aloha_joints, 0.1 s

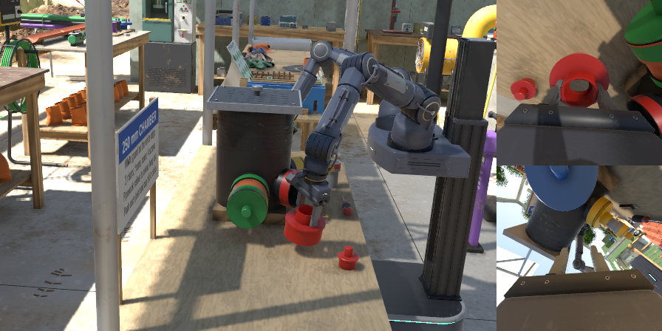R joints 19 68 5 84 63 77 -11, 506 -45 866, 0 100 0, -77 0 -64, 43. L joints 33 55 -38 61 33 61 -33, 432 599 775, 9 -17 -98, 57 -80 19, 60. Torso joints 496. Base. Camera 528 2190 1420, 5 -95 -30, -100 -6 4
[0.578, 0.966, -0.658, 1.065, 0.574, 1.073, -0.580, 0.55, 0.329, 1.186, 0.082, 1.462, 1.105, 1.343, -0.188, 0.39, 0.496, 0.000, 0.000, 0.000]

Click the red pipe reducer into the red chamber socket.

[0.690, 0.907, -0.553, 1.115, 0.689, 1.180, -0.620, 0.46, 0.329, 1.186, 0.082, 1.462, 1.105, 1.343, -0.188, 0.39, 0.496, 0.000, 0.000, 0.000]
